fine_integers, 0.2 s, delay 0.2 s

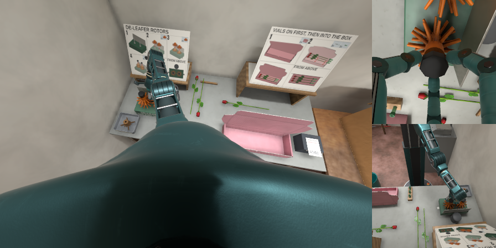R 566 174 186, 0 0 -100, 86 -52 0, 40, tips 0 -28 152, 25 14 153, -24 14 153. Base. Camera 87 -1 863, 38 -1 -93, -2 -100 0
56595,17434,18559,27358,15431,70,3992,0,-2813,15242,2466,1424,15255,-2440,1409,15291,0,0,0

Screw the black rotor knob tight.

56602,17457,18480,27972,14273,62,2135,0,-1809,14885,1186,678,14699,-1066,666,14642,1,0,-1
